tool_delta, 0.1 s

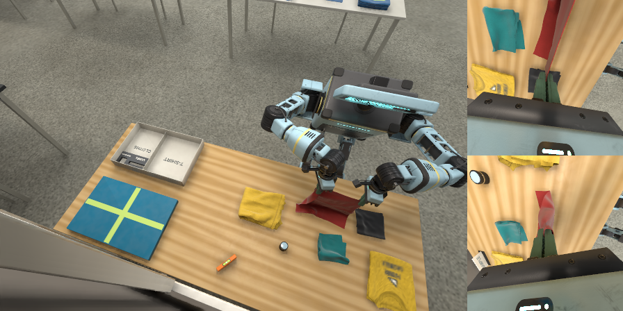R 360 955 422, 1 99 -14, 2 14 99, 2. L 535 959 368, -8 99 -12, 32 14 94, 2. Base. Camera 1136, -2 84 54, 100 2 0

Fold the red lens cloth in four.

R507500501499503499498 L493498501500499499499 B500500500
